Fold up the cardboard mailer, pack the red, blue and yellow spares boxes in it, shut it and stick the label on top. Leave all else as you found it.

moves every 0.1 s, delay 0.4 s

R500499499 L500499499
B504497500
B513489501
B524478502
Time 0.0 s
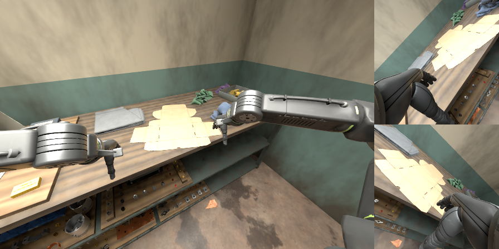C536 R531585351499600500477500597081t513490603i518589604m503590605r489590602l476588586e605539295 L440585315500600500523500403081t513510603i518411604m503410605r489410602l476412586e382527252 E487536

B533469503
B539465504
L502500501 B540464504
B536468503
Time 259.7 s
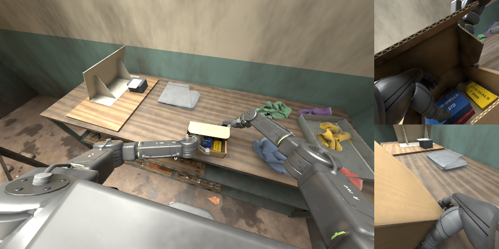C553 R548657354459581458462527588081t517487601i518589604m503589605r490590602l476588586e584589284 L520650342534591522473532409053t513492605i517426606m503426606r490428602l477427592e424607298 E515553

R499504498 L494494474500502500500t500498500i500502500m500501500
L494491472499502499500t500505500i500499500
L493488470497501498500m500498500e488498495
L492482469491501496500
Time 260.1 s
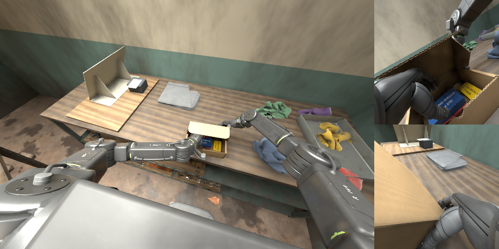C553 R548657354459581458462527588081t517487601i518589604m503589605r490590602l476588586e583589284 L518648335536591522467534412047t513490605i517431605m503431605r490430602l477429592e420606297 E515553

L492476469485502495500
L493466476484506497500
L497456485486510499500
R499505498 L500451497492510501500
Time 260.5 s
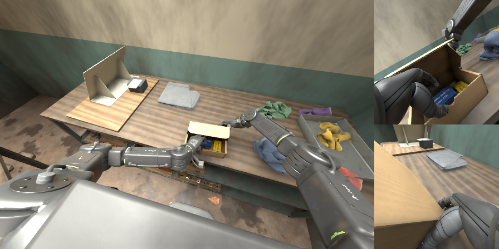C553 R548657354459581458462527588081t517486601i518589604m503589605r490590602l476588586e583589284 L516645326537591520466533412043t513488605i517432605m503432605r490430602l477429592e416607294 E515553

L503450507496508502500e502471528
L506456521499504501500e507474527
L509463532499500500500e510478524
L511471541495496497500e510482520
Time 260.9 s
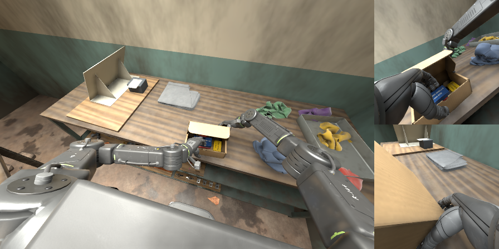C553 R548657354459581458462527588081t517486601i518589604m503589605r490590602l476588586e583589284 L514635317541591503462520410046t513490604i517432605m503431605r490431602l477429592e411601297 E515553

L511478545490493494500e511485516
R498505497 L511488542488492494500
L509498537489492497500r499494500
L509509530492493500500r499493500
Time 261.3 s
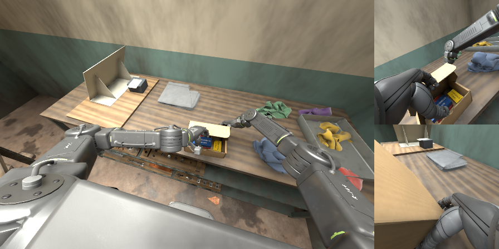C553 R548657354459581458462527588081t517486601i518589604m503589605r490590602l476588586e583589284 L516619322540592498457517412046t513490604i517432605m503431605r490433602l477429592e412593305 E515553

L508516523494494503500r499493500
L506514514496496503500r499493500
Lr500493500l500502501
Lr500493500
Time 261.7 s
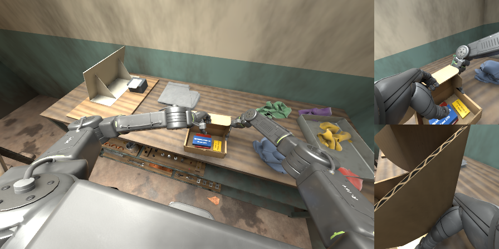C553 R548657354458580458462527588081t518486601i518589604m503589605r490590602l476588586e583589284 L520614336545589490465508407046t513490604i517432605m503431605r490435602l477429592e416589310 E515553

L500501500r500493500l499503501
hold
hold
R499499499t494509503i500495501m500494500r500494500l500496502 L497501491t500495500i500505500m500505500r501503501l499505500
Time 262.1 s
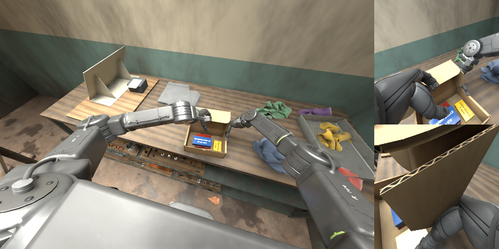C553 R548657354459581457462527588081t518486601i518589604m503589605r490590602l476588586e583589284 L522618342543589487470501405046t513490604i517432605m503431605r489433602l477427591e421590312 E515553

R501494501i500489501m500489500r500488500l501492504 L493501482500500499500r501505500l499510500
R508489504t495508503i500487501m500488500r500487500l501492504 L485501475499501496500t500495500i500505500m500505500l500505500
R517485506i500489500m500488500r500487500l500494503 L478502473498501492500t500496500i500505500m500505500r500505500l500504500
R527481504501499499500i500503500m500488500r500487500l500493503 L470503477498499488500t500496500i500505500m500505500r499504500l500502500
R535477501500497497500m500488500r500488500l500489502 L464504482498496485500t500496500e452498467
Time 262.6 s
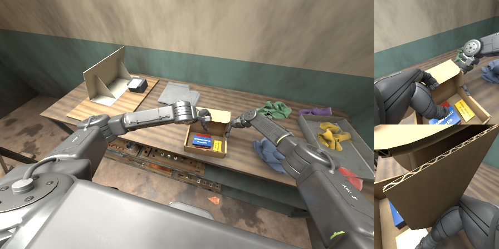C553 R548657354459580457462527588081t518487602i518588605m503588605r490589602l476587586e583589284 L522619341543589487470501405044t513489604i517433605m503432605r489432602l477430592e421590311 E515553

R539475497499494494500m500488500r500488500l500488501 L461505489499492482500m500501500e451496463
R541474493499492492500t500506501i500496500m500501500r500503500l500497500 L460505495500489481500t500489498i500506499m500503499
R539473488499494492500t500521501i500487500m500500499r500505500e523480494 L460506501500486481500t501483496i500509498m500505499
R538473483501498494500t500504500i500497500m500495500r500496500l500497500e534481484 L461506505499485483500t500501500i500499500m500500501
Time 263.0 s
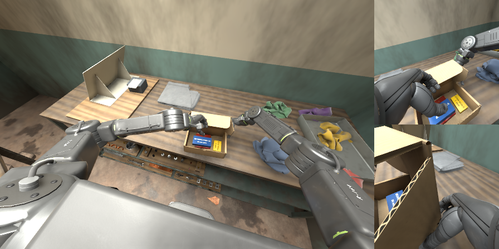C553 R553653355459581458462526589068t513494604i518576606m503572605r490571602l477578591e585586284 L515619333550586486470502405031t513483605i517440605m503439605r490440602l477438592e411591305 E515553

R534475477504506497500t500503499i500496500m500495500r500495500 L465507507499486485500m500498501
R529479473507513500500t500503499i500493500m500496501r500495500l500496500 L470506507499487487500t499510502
R523482473509518503500t500507499i500490500m500498500r500497500l500496500 L475505507499489489500
R517485474510520505500t500509500i500490500l500496500 L480505506499490491500
